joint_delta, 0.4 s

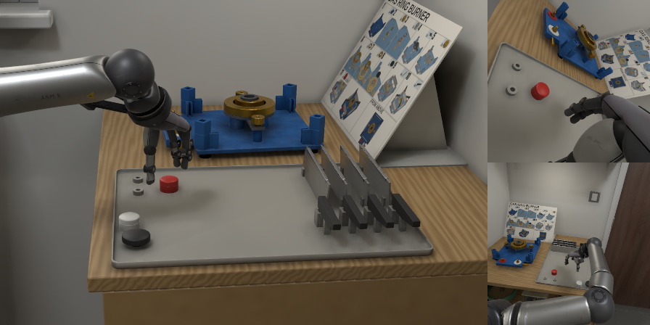R joints 135 79 52 85 -55 -72 -51, 479 -355 82, 1 0 -100, 61 79 0, 68, tips 12 -1 105, 20 80 106, 6 80 106, -8 34 55. Torso joints 668. Base. Camera 446 -1548 549, 12 93 -36, 99 -12 2

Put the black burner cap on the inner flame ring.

R506542492351522359286499t500500500i500500500m500501500r500500500 B500500500
